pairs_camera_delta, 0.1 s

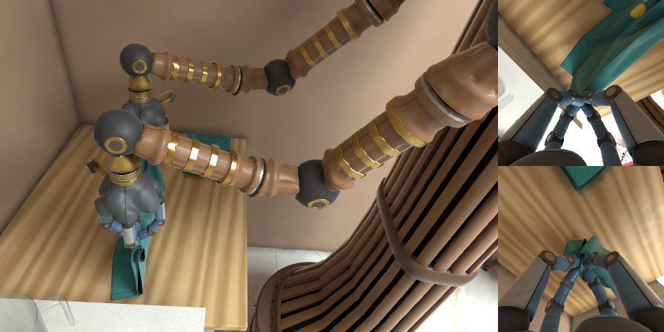R -312 -46 981, -12 77 63, 14 64 -75, 11, tips 0 -16 175, 15 0 175, 0 15 174, -14 -1 175. L -260 157 740, -12 77 63, -18 -64 74, 5, tips 0 13 174, 5 1 169, 3 -11 173, -12 -1 174. Camera 827, 12 -77 -63

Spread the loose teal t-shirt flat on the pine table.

R: position x=+1 y=+1 z=+1 rotation rx=+0.0 ry=-0.2 rz=+0.2 grip=-11 thumb thumb_x=+0 thumb_y=+6 thumb_z=-3 index index_x=-9 index_y=+0 index_z=-5 middle middle_x=+0 middle_y=-9 middle_z=-5 ring ring_x=+8 ring_y=+1 ring_z=-5 | L: position x=+2 y=+1 z=+1 rotation rx=+0.0 ry=-0.2 rz=+0.2 grip=-5 thumb thumb_x=+0 thumb_y=-19 thumb_z=-13 index index_x=-19 index_y=-1 index_z=-14 middle middle_x=-3 middle_y=+26 middle_z=-19 ring ring_x=+28 ring_y=+0 ring_z=-20
